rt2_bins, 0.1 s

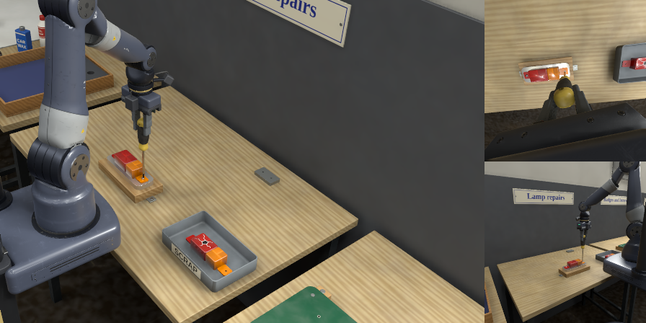R 367 137 233, 1 0 -100, 18 -98 0, 31. Base. Camera -383 -1091 1136, 56 60 -57, 76 -64 8

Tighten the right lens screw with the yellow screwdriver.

0 128 127 126 129 129 122 204 128 128 128
